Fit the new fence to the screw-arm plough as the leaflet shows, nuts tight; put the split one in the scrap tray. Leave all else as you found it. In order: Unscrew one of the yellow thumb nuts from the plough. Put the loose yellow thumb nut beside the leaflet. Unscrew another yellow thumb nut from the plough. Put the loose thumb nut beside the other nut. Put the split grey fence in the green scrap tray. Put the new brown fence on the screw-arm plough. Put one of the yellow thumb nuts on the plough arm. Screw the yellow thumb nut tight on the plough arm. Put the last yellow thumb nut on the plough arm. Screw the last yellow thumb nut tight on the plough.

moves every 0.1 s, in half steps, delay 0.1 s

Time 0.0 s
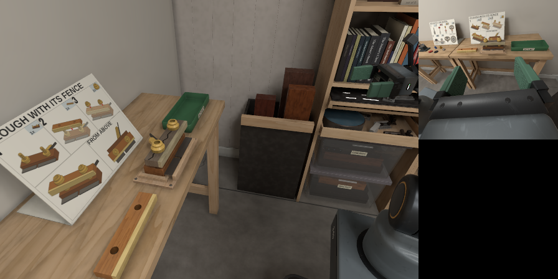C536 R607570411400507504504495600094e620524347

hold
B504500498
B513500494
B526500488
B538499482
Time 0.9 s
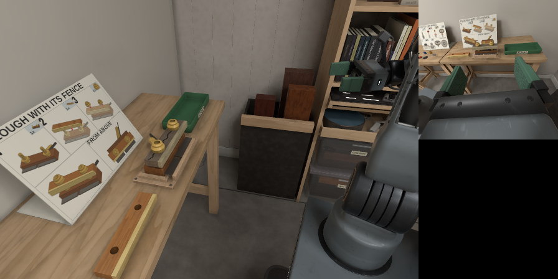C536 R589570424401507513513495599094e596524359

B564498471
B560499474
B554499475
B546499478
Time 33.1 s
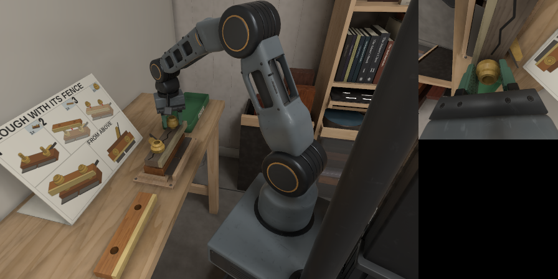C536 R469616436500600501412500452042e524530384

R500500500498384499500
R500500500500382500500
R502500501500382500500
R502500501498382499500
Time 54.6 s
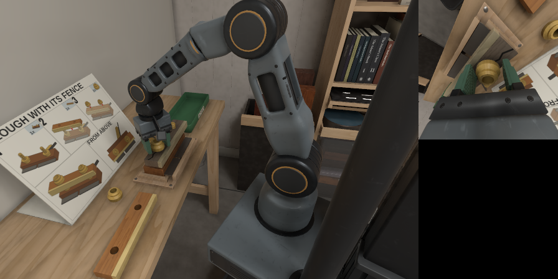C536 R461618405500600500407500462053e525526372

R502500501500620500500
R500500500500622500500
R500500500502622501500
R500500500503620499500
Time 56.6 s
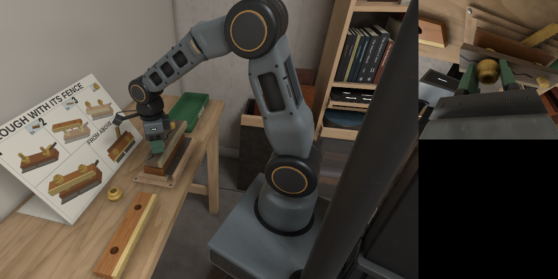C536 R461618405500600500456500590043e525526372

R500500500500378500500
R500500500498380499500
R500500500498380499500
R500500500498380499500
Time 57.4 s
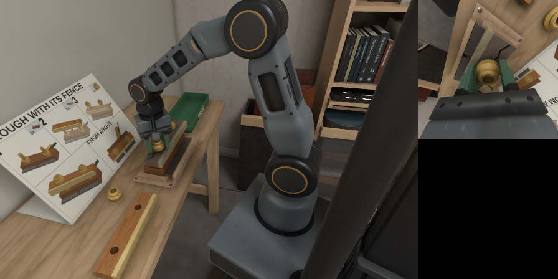C536 R461618405500600500422500437043e525525371

R500498500500378500500
R500498500500378500500
R500498500500380500500
R500498500500380500500
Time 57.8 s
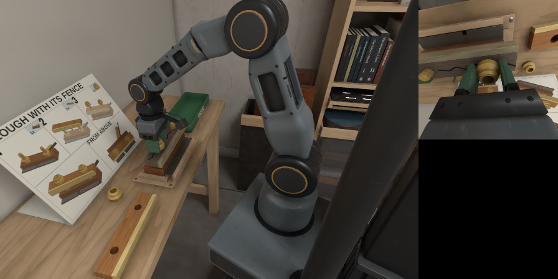C536 R461618405500600500501500400043e525525371

R500498500498380499500
R500498500498378499500
R500498500500378500500
R500500500498380499500
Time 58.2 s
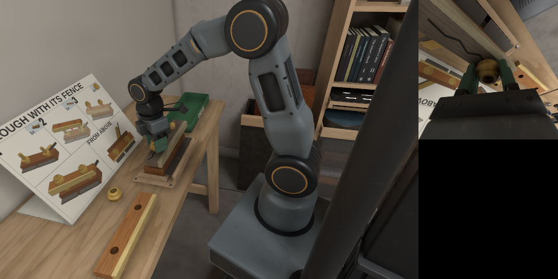C536 R461618405500600500585501448043e526525371

R500498500498380499500
R500500500498380499500
R500500500500380500500
R500500500500378500500
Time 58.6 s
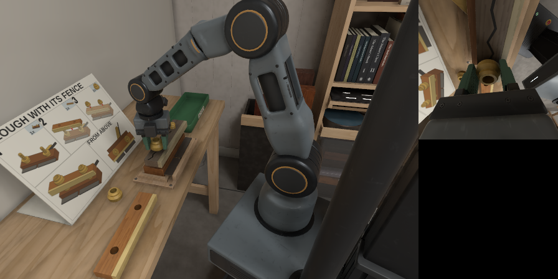C536 R461617405500600500597500522043e526525371

R500498500498386499500
R500500500498430499500
R500500500500474500500
hold
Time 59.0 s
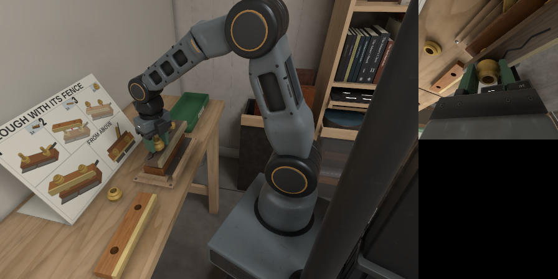C536 R461617405500600500564500577043e526525371

hold
R500500500500504500510
R500500500501516498500
R500500500501556498500
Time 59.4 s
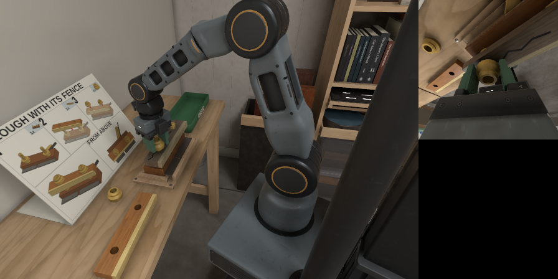C536 R461617405500600500567500574043e525525371

R500500500500596500500
R499500502502616501500
R499500502503620499500
R500500500501620498500
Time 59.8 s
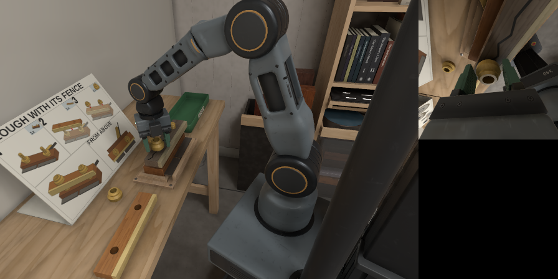C536 R461617405500600500599500516053e525525371

R500500500500620500500
R500500500500622500500
R500498500500622500500
R500500500500620500500
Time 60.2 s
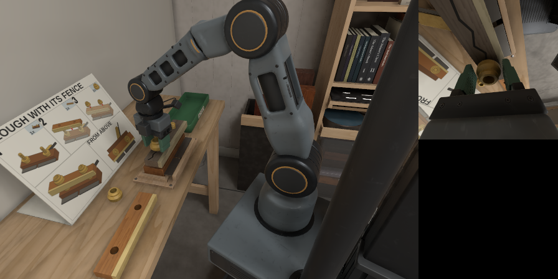C536 R461617405500600500566500425053e525525372

R500500500500620500500
R500500500501620498500
R500500500501622498500
R500500500502622501500
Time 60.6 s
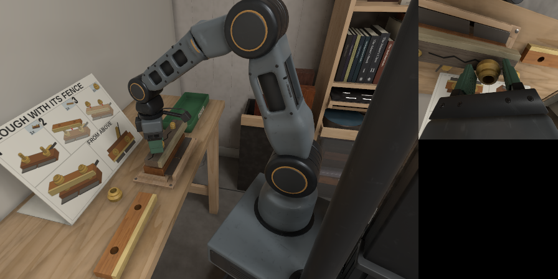C536 R461617405500600500482500402053e525526372

R500500500502620501500
R500500500500620500500
R500500500500620500500
R502500501500620500500
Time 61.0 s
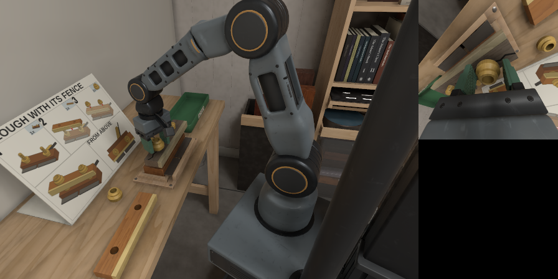C536 R461617405500600500418500443053e525525371

R500500500500620500500
R500500500500620500500
R500500500500622500500
R500498500500622500500
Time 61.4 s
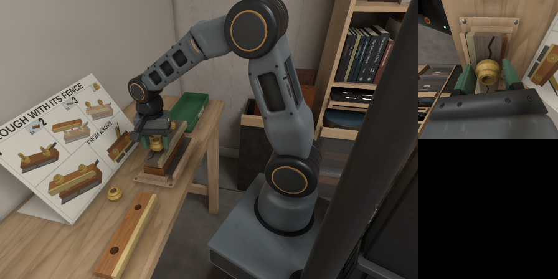C536 R461617405500600500404500528053e525525372

R500500500501620498500
R500500500503620499500
R500500500502620501500
R500500500500620500500
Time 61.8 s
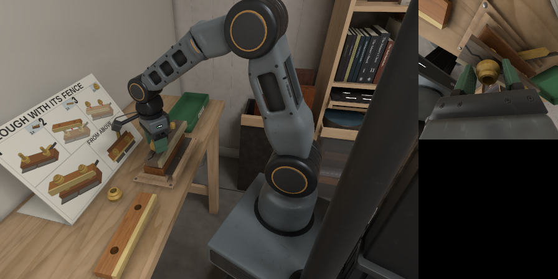C536 R461617405500600500473500596053e525525371

R500500500500612500500
R500500500500570500500
R500498500500526500500
R500500500
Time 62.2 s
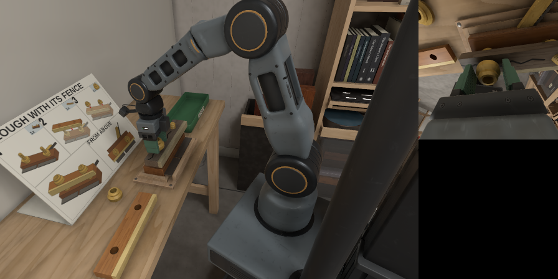C536 R461617405500600500526500597053e525525372

hold
R500500500500498500477
R500500500500496500500
R500500500500486500500
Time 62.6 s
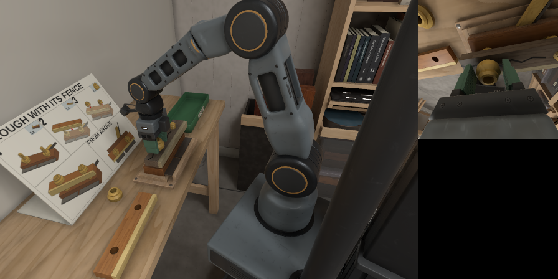C536 R461617405500600500526500597053e525525372

R500500500500444500500
R500500500500402500500
R500500500500384500500
R500500500500380500500
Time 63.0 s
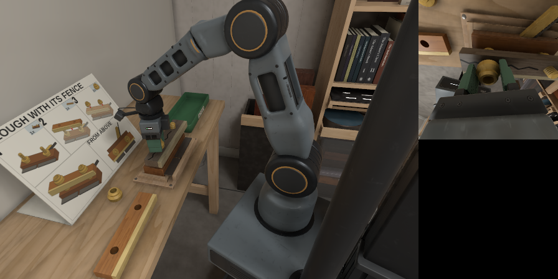C536 R461617405500600500466500594042e525525371

R500500500500380500500
R500500500498380499500
R500500500498380499500
R500500500498378499500
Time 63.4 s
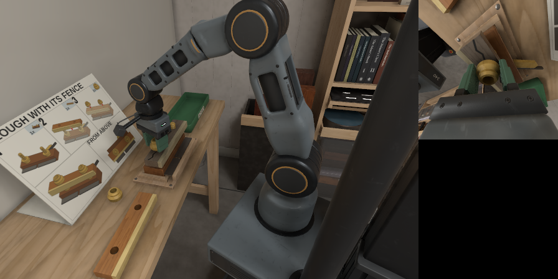C536 R461617405500600501410500543042e526525371

R500500500498378499500
R500500500498378499500
R499500502498380499500
R499500502498380499500
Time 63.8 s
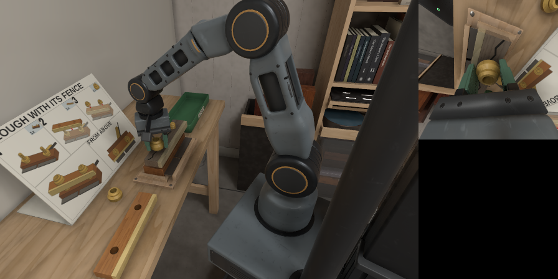C536 R461617405500600500410500456042e526525371

R499500502500380500500
R499500502500378500500
R499500502500378500500
R499500502500380500500
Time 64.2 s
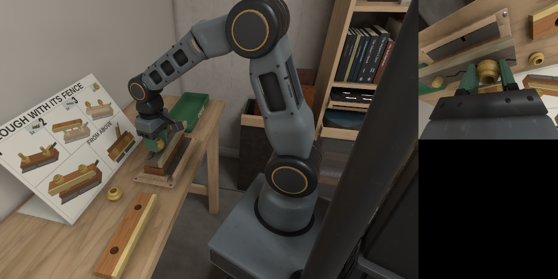C536 R461617405500600500479500402042e526525371

R500500500500380500500
R500500500498380499500
R500500500498380499500
R500500500498378499500
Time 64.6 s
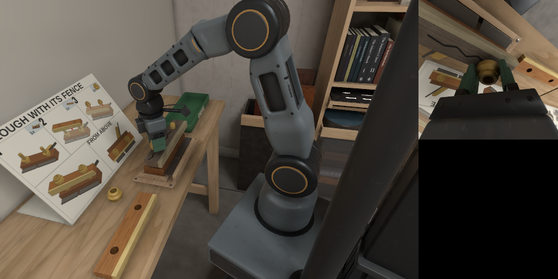C536 R461617405500600500563500422042e526525371

R500500500498378499500
R500500500498380499500
R500500500498380499500
R500500500498380499500
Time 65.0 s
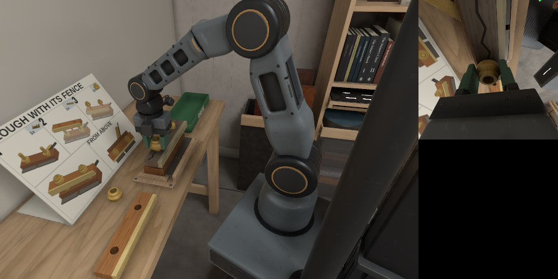C536 R461617405499600501600501501042e526525371

R500500500498380499500
R500500500499388497500
R500502500499428497500
R500502500501472498500
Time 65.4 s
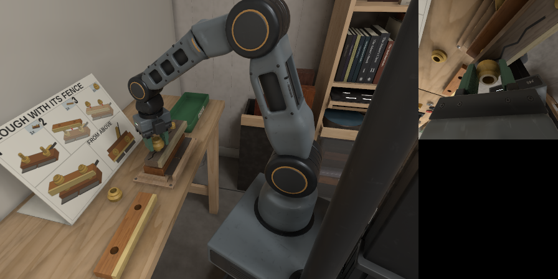C536 R461616405500600500567500574042e526525371

hold
hold
R500502500500504500510
R500502500501516498500
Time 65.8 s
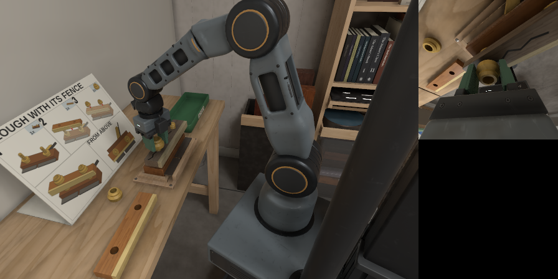C536 R461616405500600500563500578042e526525371

R500502500501552498500
R500502500500590500500
R500502500501608498500
R500500500501612498500
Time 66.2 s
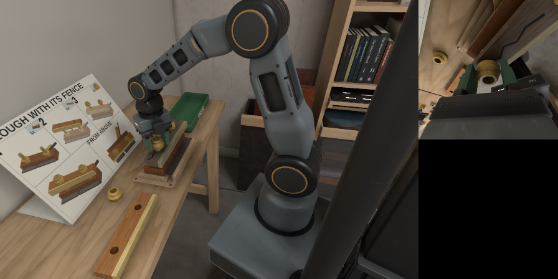C536 R461617405500600500591500541052e526525371

R500498500502610501500
R500498500502610501500
R500500500500610500500
R500500500500610500500
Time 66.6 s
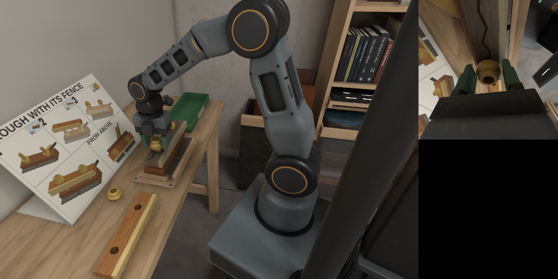C536 R461617405500600500592500461052e526525371

R500500500500610500500
R500500500500610500500
R500500500501610498500
R500500500501610498500
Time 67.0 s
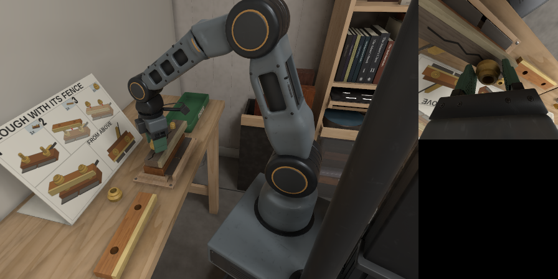C536 R461617405500600500525500403052e526525371

R500500500500610500500
R500500500502610501500
R502500501502610501500
R500500500500610500500
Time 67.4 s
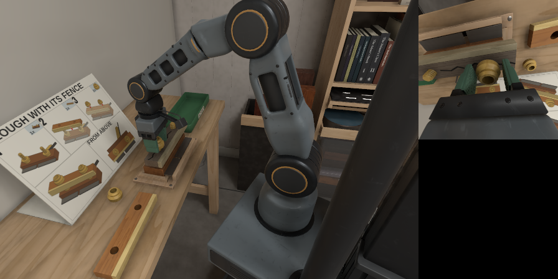C536 R461617405500600500455500411052e526525371

R500500500500610500500
R500500500500604500500
R500500500500566500500
hold
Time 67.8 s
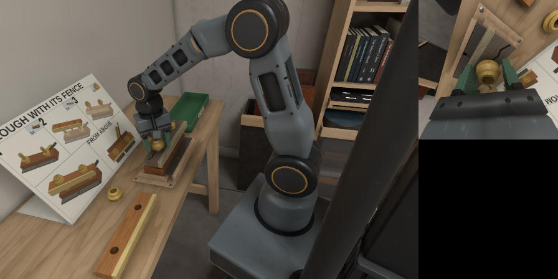C536 R461617405500600500405500469052e526525371

hold
hold
R500500500500496500478
R500500500500486500500
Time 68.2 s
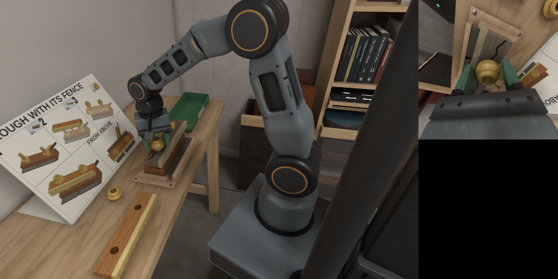C536 R461617405500600500405500470052e526525371

R500500500500448500500
R500498500500410500500
R500498500500394500500
R500498500500390500500
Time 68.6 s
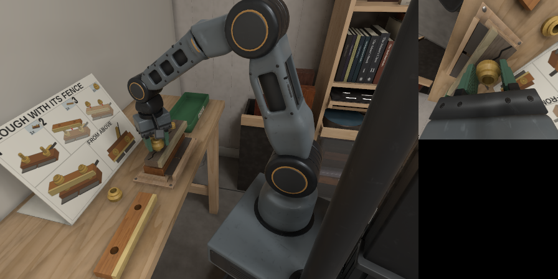C536 R461617405500600500435500424043e526525371

R500498500500390500500
R500498500498390499500
R500498500498390499500
R500498500498390499500
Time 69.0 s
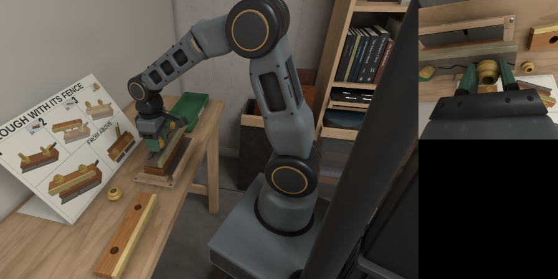C536 R461617405500600501501501400043e526525371

R500498500497390501500
R500500500497390501500
R500500500498390499500
R500500500498388499500
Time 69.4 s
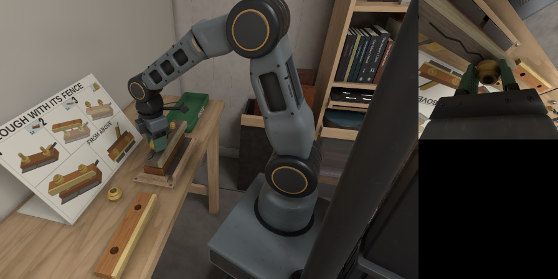C536 R461616405500600501580501440043e526525371

R500500500498388499500
R500500500498390499500
R500498500498390499500
R500496500500390500500
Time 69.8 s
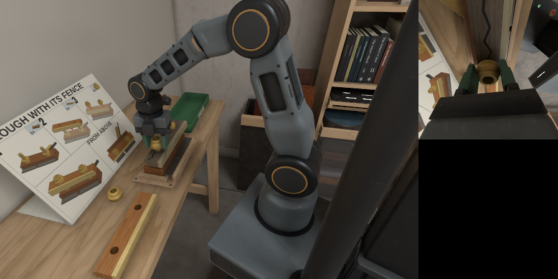C536 R461616405500600500598500519043e526525371

R500494500500390500500
R500494500500398500500
R500496500500436500500
R500498500500476500500
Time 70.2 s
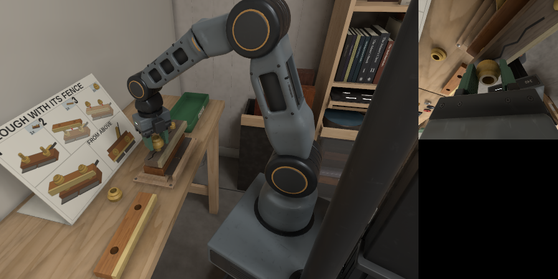C536 R461615405500600500567500574043e526525371

hold
hold
R500476500500504500500
R495454492500514500500
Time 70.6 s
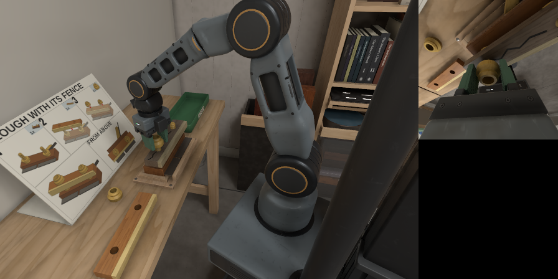C536 R461615405500600500564500577043e527525371

R474446467500542500500
R451456440500572500500
R437474421500592500500
R432492413500602500500
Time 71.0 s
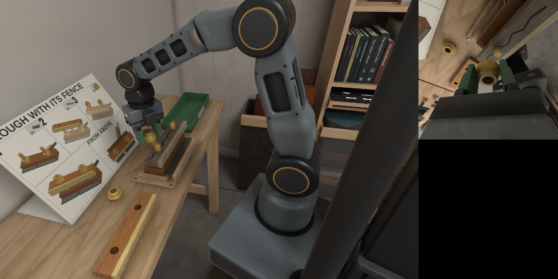C536 R452604394500600500592500539043e526525367

R430500410500608500500
R427502410500608500500
R428504409499608502500
R429512411499608502500
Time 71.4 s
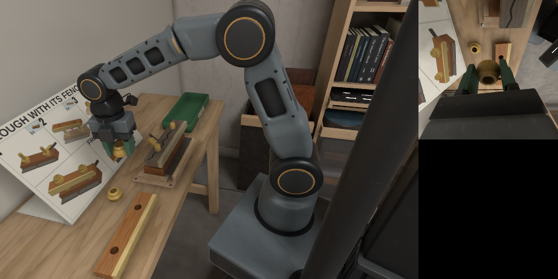C536 R437604374500600500592500462043e516529363

R434532417500608500500
R442556427500608500500
R459582445501608503500
R474600467501606503500
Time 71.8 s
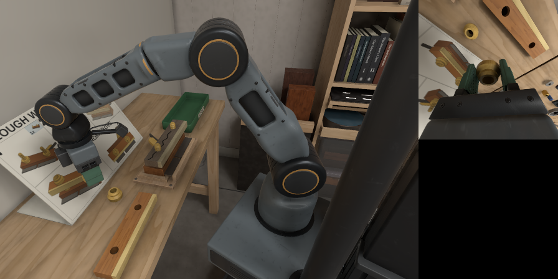C536 R425612360501600500546500411043e503536358

R488612485499600502500
R496614495500588500500
R502596501500556500500
R503572502499524502500
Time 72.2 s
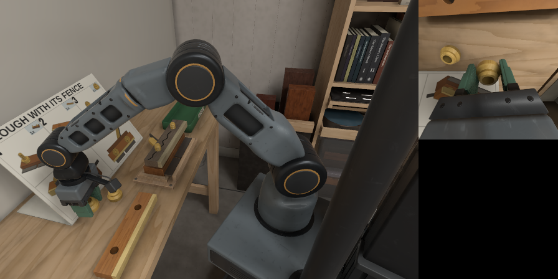C536 R423636356501600500480500402043e494544357

R502548501
R502530501
R500514500
hold
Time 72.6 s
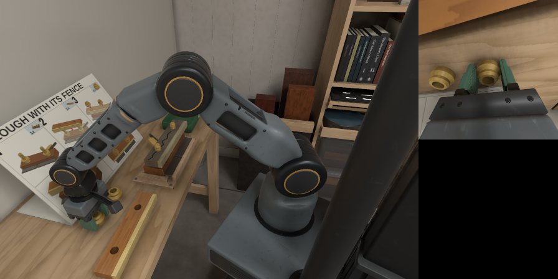C536 R423645357500600500475499403043e492547357

hold
R500500500
hold
hold
hold
R500500500500500500533
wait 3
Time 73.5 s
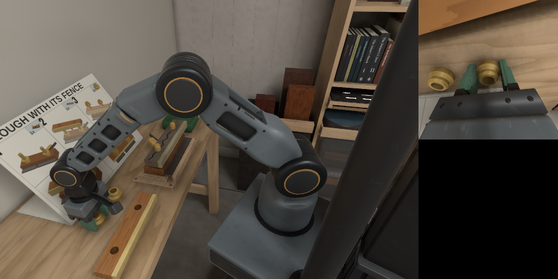C536 R423645356500600500475499403043e492547357

hold
hold
hold
hold
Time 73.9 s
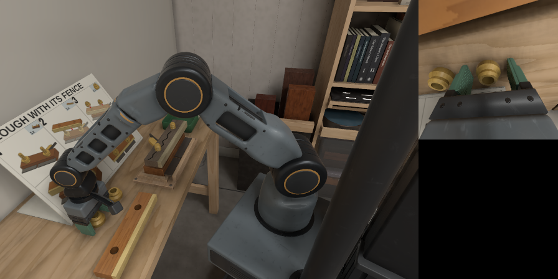C536 R423645356500600499475499403076e492547357

hold
hold
R500492500
R501472503
R501444503503496499500
